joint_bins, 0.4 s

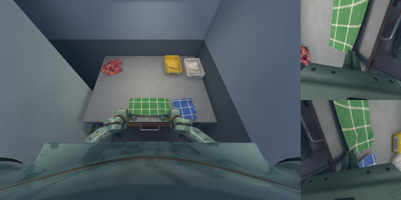R joints -2 27 -45 109 8 -64 -19, 356 -125 825, 60 16 -78, 79 0 61, 3. L joints -4 29 -41 110 10 -61 -24, 357 144 826, 60 -17 -78, -79 0 -61, 3. Torso joints 445. Base. Head 0 60. Camera 101 0 1466, 50 0 -87, 0 -100 0

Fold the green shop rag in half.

132 128 132 136 167 98 124 82 133 129 130 136 167 96 127 82 128 128 128 128 128 128
